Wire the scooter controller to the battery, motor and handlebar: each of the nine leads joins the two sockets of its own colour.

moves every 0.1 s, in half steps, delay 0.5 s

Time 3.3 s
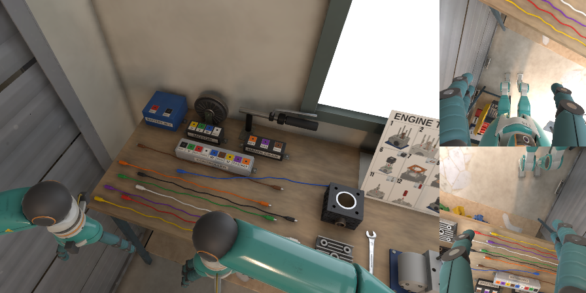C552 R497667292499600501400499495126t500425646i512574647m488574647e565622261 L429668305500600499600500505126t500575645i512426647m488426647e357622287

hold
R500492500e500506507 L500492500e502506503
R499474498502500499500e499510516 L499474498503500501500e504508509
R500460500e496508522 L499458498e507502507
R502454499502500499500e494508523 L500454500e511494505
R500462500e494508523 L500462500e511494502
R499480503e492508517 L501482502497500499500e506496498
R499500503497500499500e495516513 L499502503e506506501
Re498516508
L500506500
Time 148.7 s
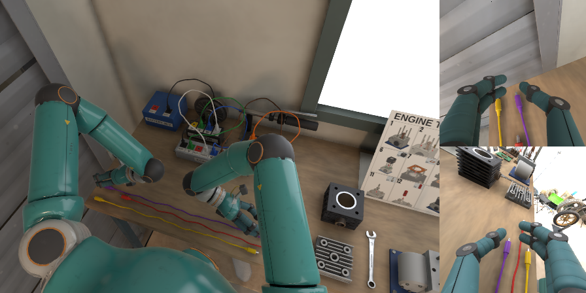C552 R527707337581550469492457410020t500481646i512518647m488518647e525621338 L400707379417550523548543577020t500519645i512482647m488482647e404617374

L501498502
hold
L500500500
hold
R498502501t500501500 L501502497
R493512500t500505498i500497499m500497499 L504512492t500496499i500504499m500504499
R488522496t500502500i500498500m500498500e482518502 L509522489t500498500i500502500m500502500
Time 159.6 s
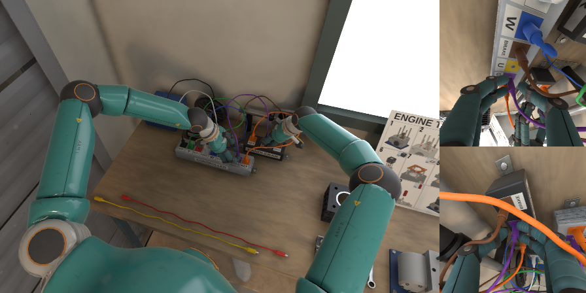C552 R539702418471586542440518422019t500480646i512516646m488516646e576628325 L510703400549586513508481598018t500519646i512484647m488484647e419615375

Rt500502500m500500501
hold
R498502501499500498500 L500502500
hold
R498502501 L500502500
hold
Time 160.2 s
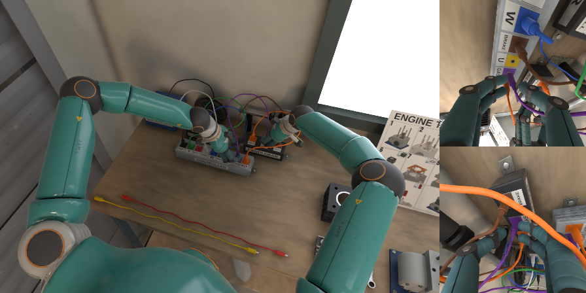C552 R539700418474586543441521422018t500482645i512517646m488517647e576625324 L510702399548587515508479597017t500518646i512484647m488483647e420613374

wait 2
R502500499t500505500i500495500m500494500 L499500503t500495500i500505500m500505500
R503498498 L499500506499498498500
R503498498t500505500m500494499 L498500504t500495500i500506500m500505500
Rt500505500i500495500m500494499 Lt500495500i500506500m500505500
Rt500505500i500495500m500494500 Lt500495500i500506500m500505500
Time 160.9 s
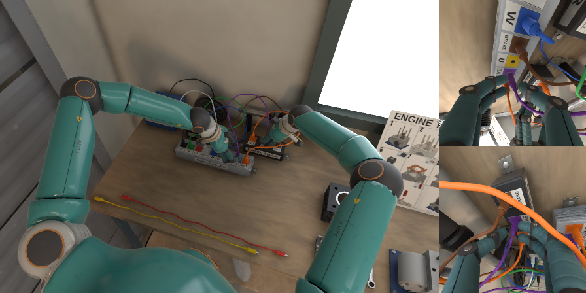C552 R539701418474586543441521422017t500482646i512517646m488517647e575626325 L511702399548587515508479597017t500518646i512484647m488483647e420613374

Rt500505500i500495500m500495500 Lt500495500i500506500m500505500
R498502501t500505500i500495500m500501500 L501502497t500495500m500506500
R499504503t500501500i500495500 L501504494t500495498i500504498m500504498
R499508503i500495500m500501499 L502508496t500485492i500511494m500513494
R500510500i500495500 L500512500t500476486i500517491m500520490
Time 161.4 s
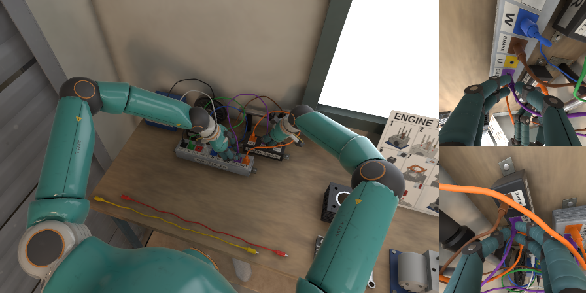C552 R539700417474586543441521422003t500490646i512510647m488509647e576625324 L510702400548586515507479598002t500510646i512491647m488490647e419613374

R500512500t500505498i500497499m500496499 L498516501t500476486i500517492m500521490
R500514500t500507497i500497498m500495498 L496522501i500514493
R502518499i500498498 L496528501
R502524499 L494534502e514506503
R503528501 L492538503e511508502
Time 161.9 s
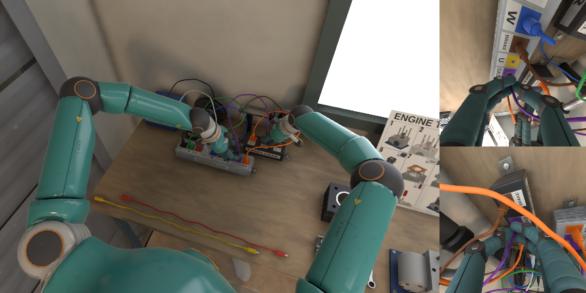C552 R539701418474586543441521422000t500492646i512503647m488510647e576626324 L511703399549586515507479597000t500506645i512500644m488492647e420613374

R503532501m500495499 L494538502
L494536502
hold
L494536502497500507500
hold
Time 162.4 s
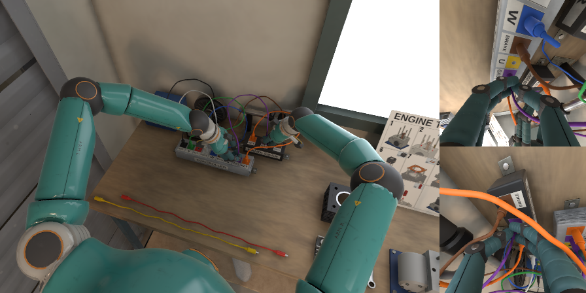C552 R539702418474586545441522423000t500493645i512502646m488510646e576627324 L511704399550585516507478597000t500506644i512502644m488492647e421613375

Ri500499499 L494534502
R502518499t500502499i500502500m500498499 L494520502t500485492i500505497m500514494
R502508499t500495500i500509501m500503500e494490502 L494508502t500500498i500492501m500501498
R501504502t500490500i500513501m500506500 L494506502t500510501i500483503m500492500
R501502502t500490501i500512501m500507501 L497504502t500512501i500484502m500491500
R500498500t500491501m500507501 L500498500t500512502i500488502m500491501
R500494500t500497501m500504501 L504492499t500506501m500493501
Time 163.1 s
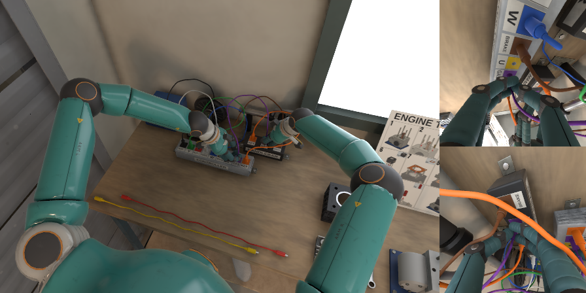C552 R539702418473585545441522423000t500493645i512503646m488510646e576627324 L511704399551585516507478597000t500506644i512502644m488492647e420614375

R500492500m500501500 L503494498t500501500m500498500
R500494500t500501500 Lm500501500
Rm500499500 L500502500
Lt500499500
hold
